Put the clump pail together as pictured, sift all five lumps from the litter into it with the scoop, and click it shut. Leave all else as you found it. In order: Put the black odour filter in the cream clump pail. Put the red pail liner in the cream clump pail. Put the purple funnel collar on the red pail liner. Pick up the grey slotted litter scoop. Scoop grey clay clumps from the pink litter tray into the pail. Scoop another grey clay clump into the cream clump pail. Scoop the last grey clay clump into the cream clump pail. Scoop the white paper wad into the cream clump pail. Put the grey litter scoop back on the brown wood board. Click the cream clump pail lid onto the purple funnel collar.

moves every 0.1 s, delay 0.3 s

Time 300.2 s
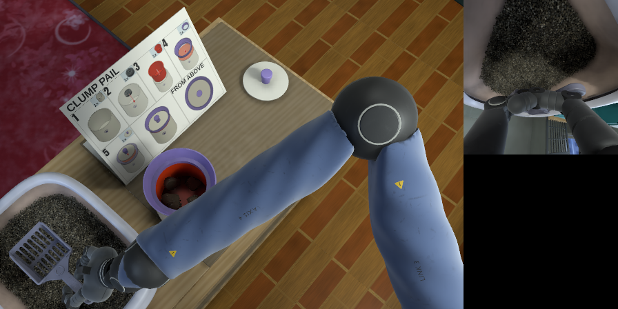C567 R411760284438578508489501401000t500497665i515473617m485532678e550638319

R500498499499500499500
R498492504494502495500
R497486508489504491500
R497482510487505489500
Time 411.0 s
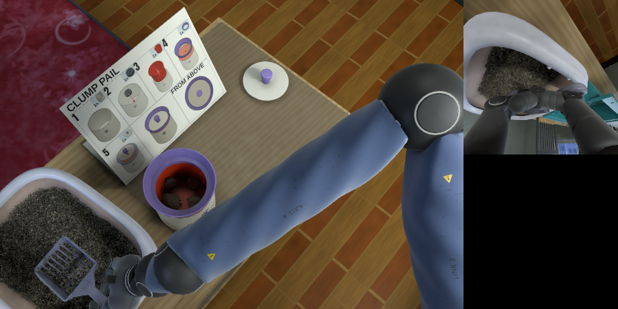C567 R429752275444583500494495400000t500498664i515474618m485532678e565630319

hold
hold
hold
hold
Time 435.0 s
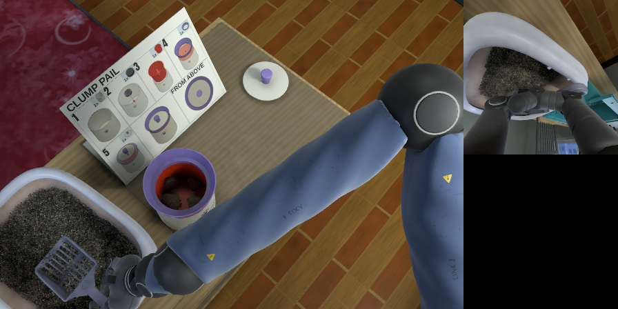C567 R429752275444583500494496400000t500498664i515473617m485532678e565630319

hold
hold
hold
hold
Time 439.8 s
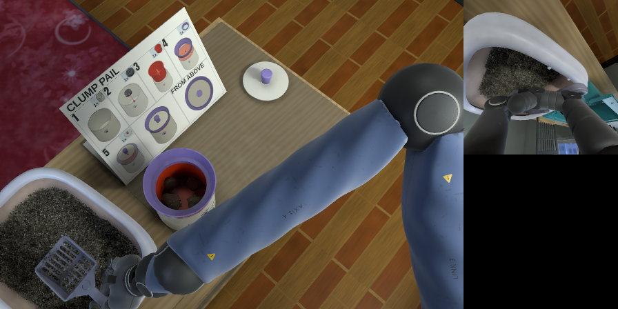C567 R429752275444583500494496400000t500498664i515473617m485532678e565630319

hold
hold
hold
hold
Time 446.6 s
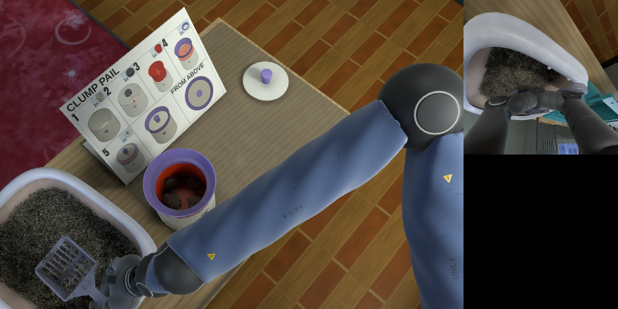C567 R429752275444583500494496400000t500498664i515473617m485532678e565630319

hold
hold
hold
hold
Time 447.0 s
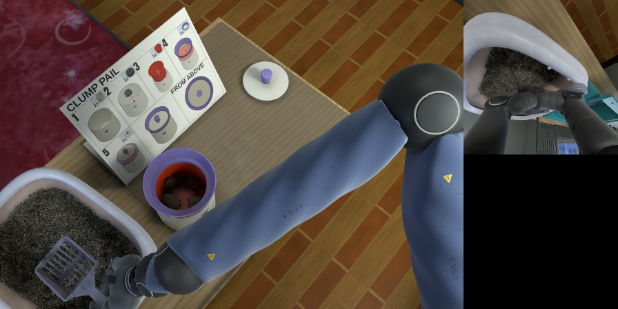C567 R429752275444583500494496400000t500498664i515473617m485532678e565630319

hold
hold
hold
hold
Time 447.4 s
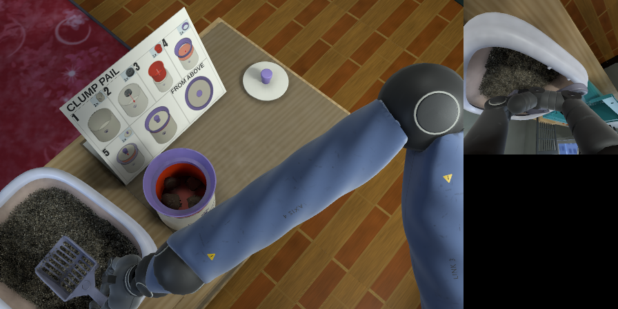C567 R429752275444583500494496400000t500498664i515473617m485532678e565630319

hold
hold
hold
hold
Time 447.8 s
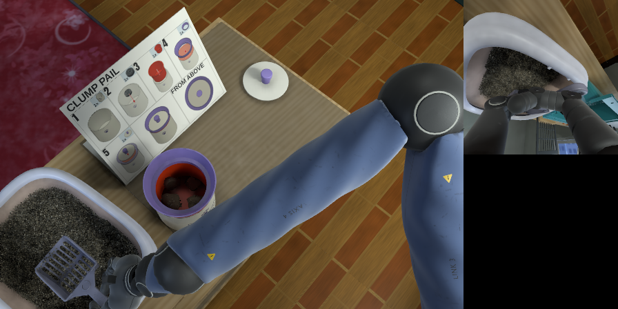C567 R429752275444583500494496400000t500498664i515473617m485532678e565630319

hold
hold
hold
hold
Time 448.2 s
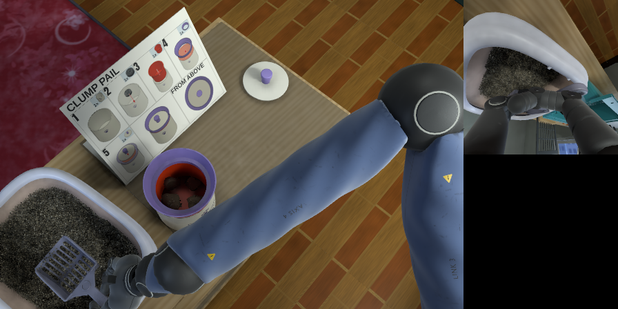C567 R429752275444583500494496400000t500498664i515473617m485532678e565630319

hold
hold
hold
hold
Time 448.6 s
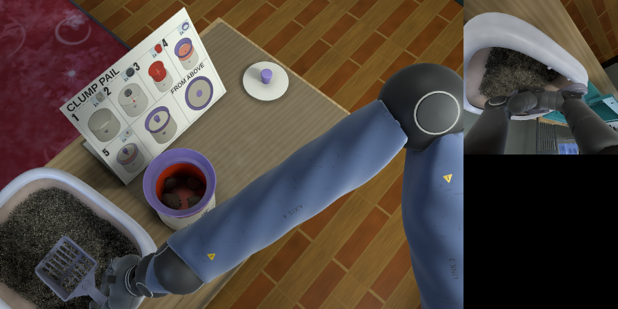C567 R429752275444583500494496400000t500498664i515473617m485532678e565630319

hold
hold
hold
hold
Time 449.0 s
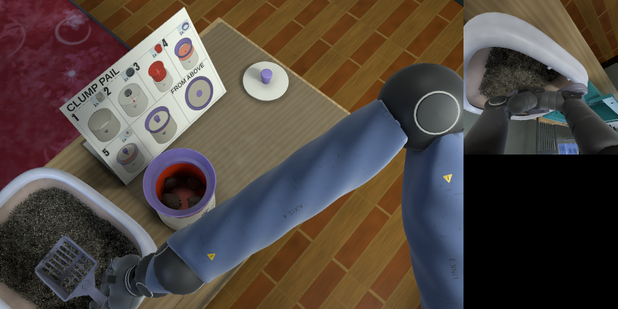C567 R429752275444583500494496400000t500498664i515473617m485532678e565630319

hold
hold
hold
hold
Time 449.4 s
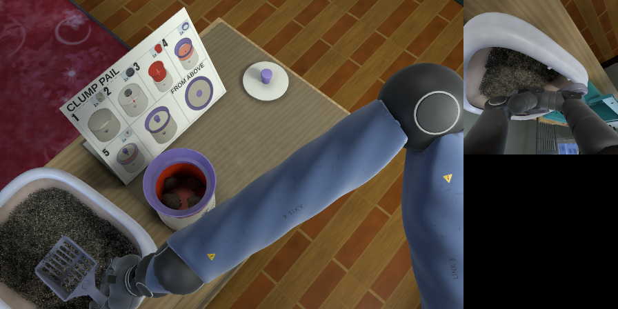C567 R429752275444583500494496400000t500498664i515473617m485532678e565630319

hold
hold
hold
hold
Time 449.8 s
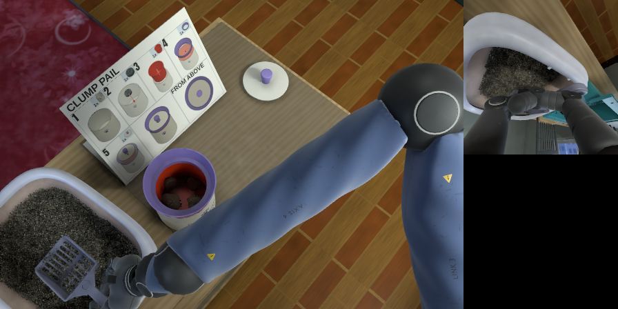C567 R429752275444583500494496400000t500498664i515473617m485532678e565630319

hold
hold
hold
hold
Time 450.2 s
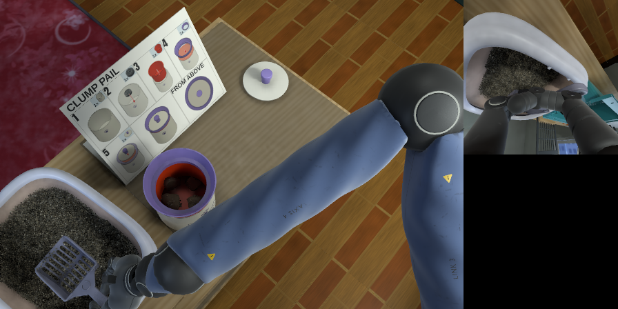C567 R429752275444583500494496400000t500498664i515473617m485532678e565630319

hold
hold
hold
hold
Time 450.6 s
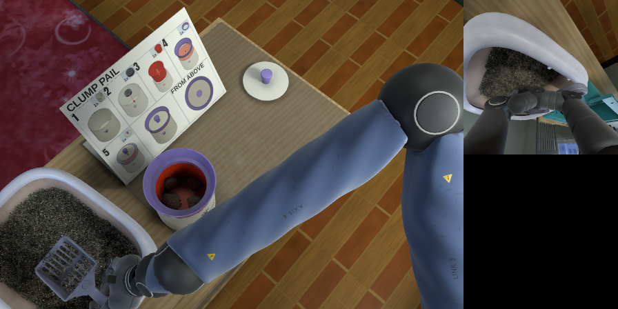C567 R429752275444583500494496400000t500498664i515473617m485532678e565630319

hold
hold
hold
hold
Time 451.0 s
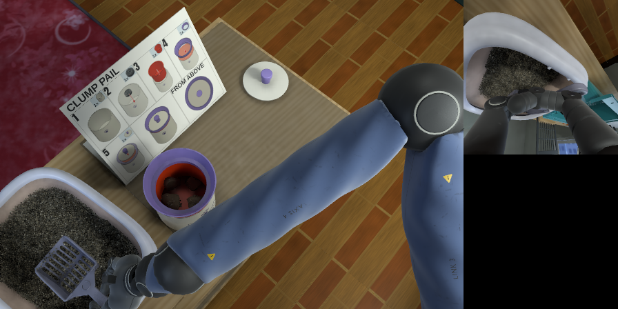C567 R429752275444583500494496400000t500498664i515473617m485532678e565630319

hold
hold
hold
hold
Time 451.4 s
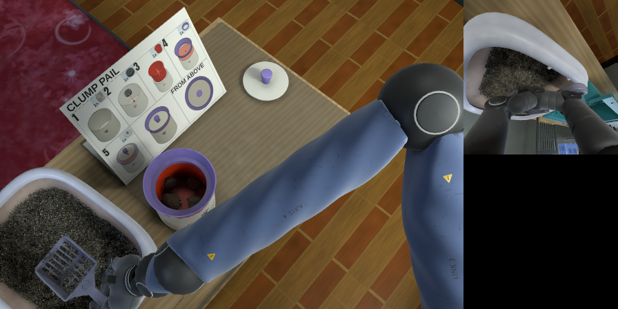C567 R429752275444583500494496400000t500498664i515473617m485532678e565630319

hold
hold
hold
hold
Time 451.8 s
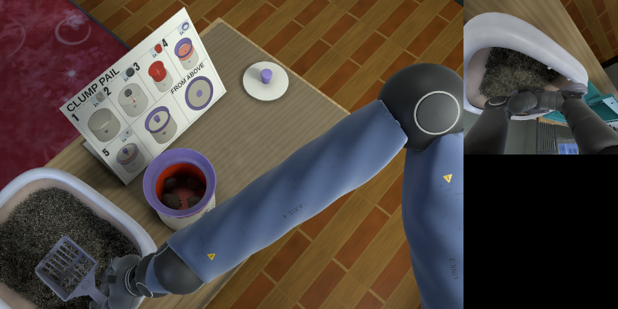C567 R429752275444583500494496400000t500498664i515473617m485532678e565630319

hold
hold
hold
hold
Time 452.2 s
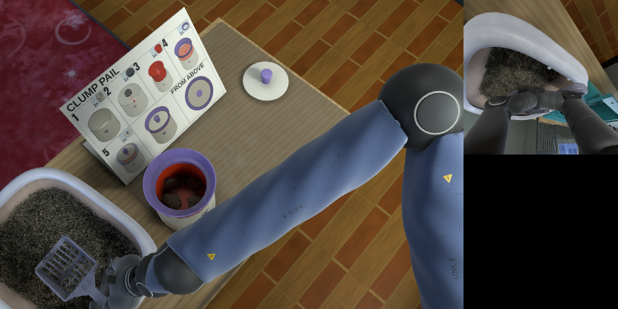C567 R429752275444583500494496400000t500498664i515473617m485532678e565630319

hold
hold
hold
hold
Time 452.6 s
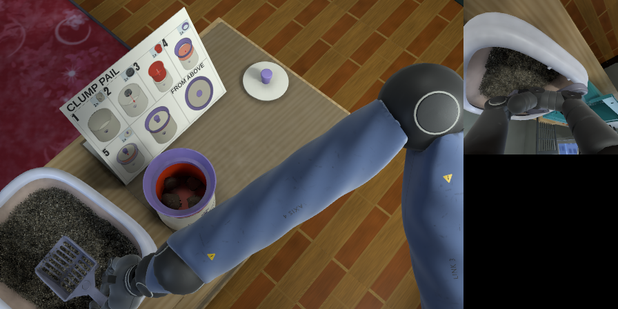C567 R429752275444583500494496400000t500498664i515473617m485532678e565630319

hold
hold
hold
hold
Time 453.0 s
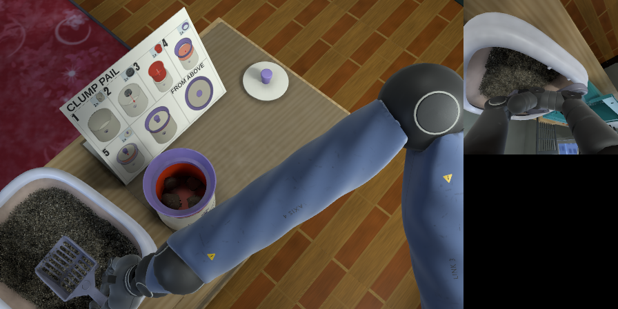C567 R429752275444583500494496400000t500498664i515473617m485532678e565630319

hold
hold
hold
hold
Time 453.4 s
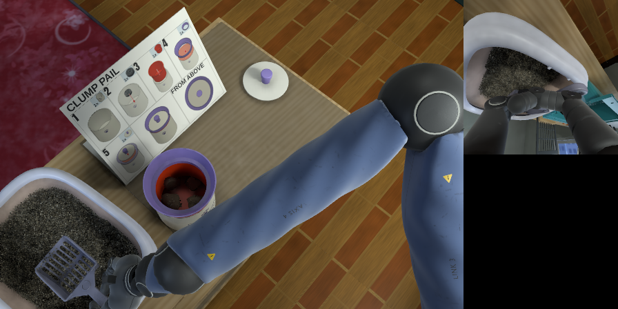C567 R429752275444583500494496400000t500498664i515473617m485532678e565630319

hold
hold
hold
hold
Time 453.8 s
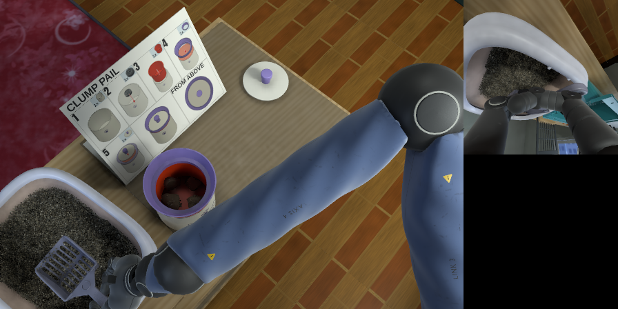C567 R429752275444583500494496400000t500498664i515473617m485532678e565630319

hold
hold
hold
hold
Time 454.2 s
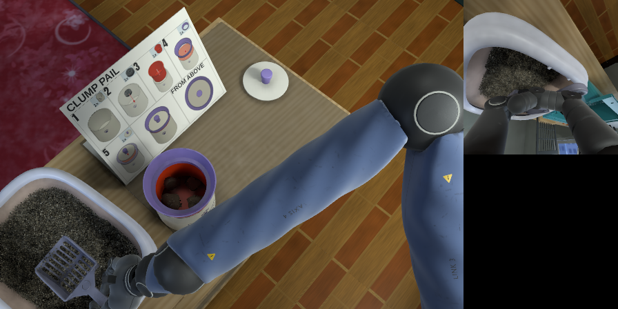C567 R429752275444583500494496400000t500498664i515473617m485532678e565630319

hold
hold
hold
hold
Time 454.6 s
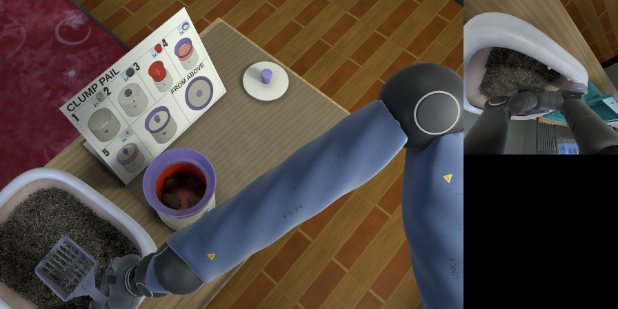C567 R429752275444583500494496400000t500498664i515473617m485532678e565630319

hold
hold
hold
hold
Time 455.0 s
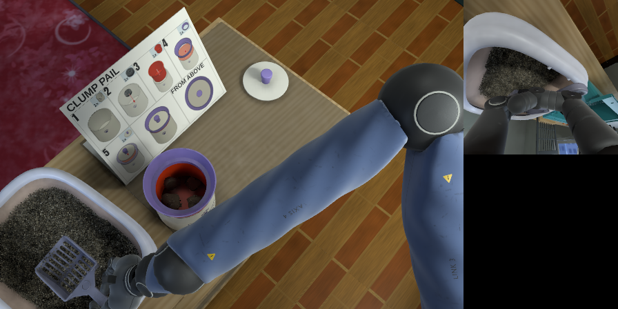C567 R429752275444583500494496400000t500498664i515473617m485532678e565630319

hold
hold
hold
hold
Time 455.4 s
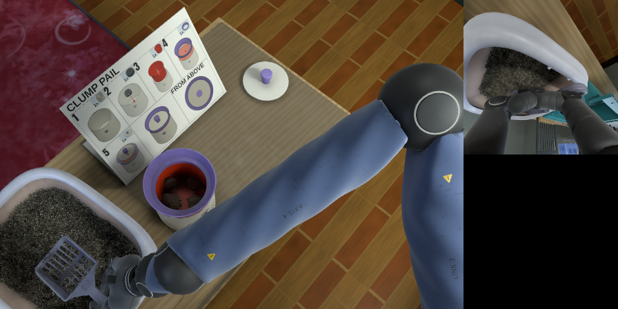C567 R429752275444583500494496400000t500498664i515473617m485532678e565630319

hold
hold
hold
hold
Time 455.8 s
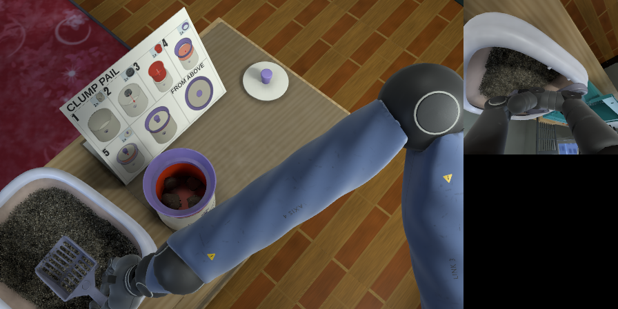C567 R429752275444583500494496400000t500498664i515473617m485532678e565630319

hold
hold
hold
hold
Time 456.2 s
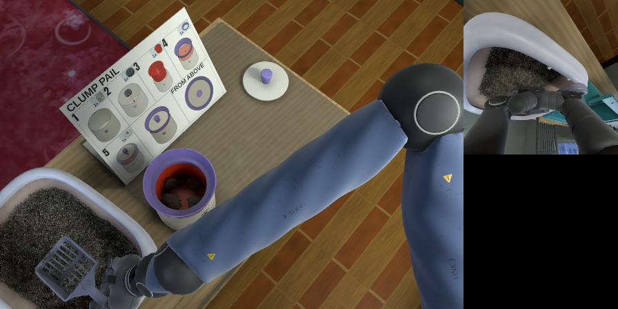C567 R429752275444583500494496400000t500498664i515473617m485532678e565630319

hold
hold
hold
hold
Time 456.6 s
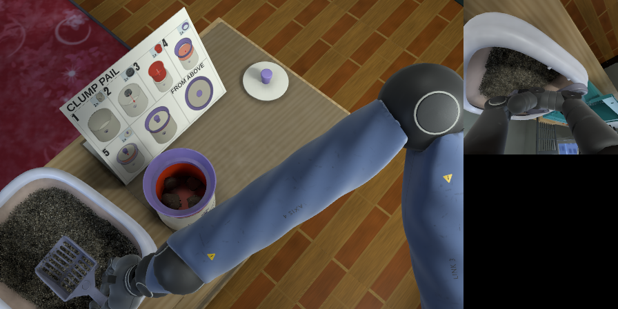C567 R429752275444583500494496400000t500498664i515473617m485532678e565630319

hold
hold
hold
hold
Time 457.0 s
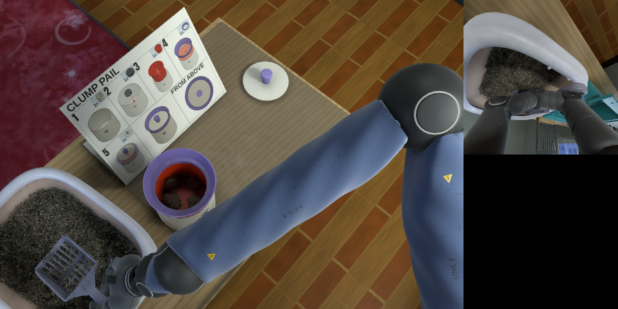C567 R429752275444583500494496400000t500498664i515473617m485532678e565630319

hold
hold
hold
hold
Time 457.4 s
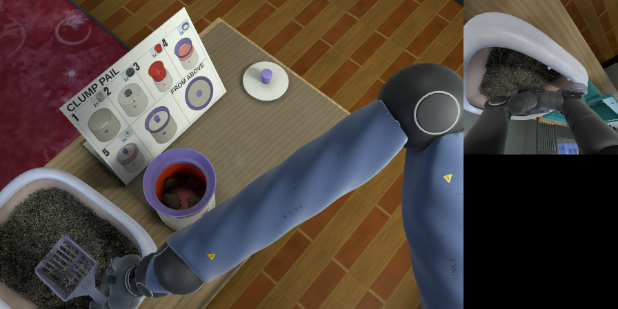C567 R429752275444583500494496400000t500498664i515473617m485532678e565630319

hold
hold
hold
hold
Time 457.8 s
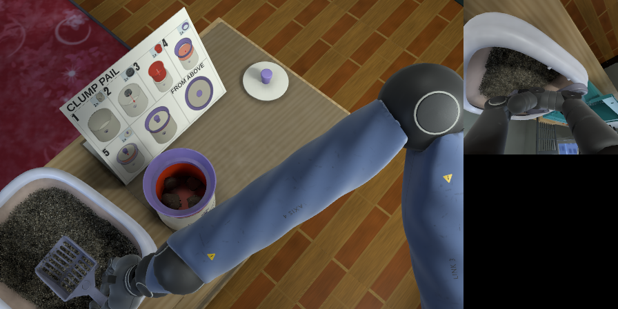C567 R429752275444583500494496400000t500498664i515473617m485532678e565630319

hold
hold
hold
hold
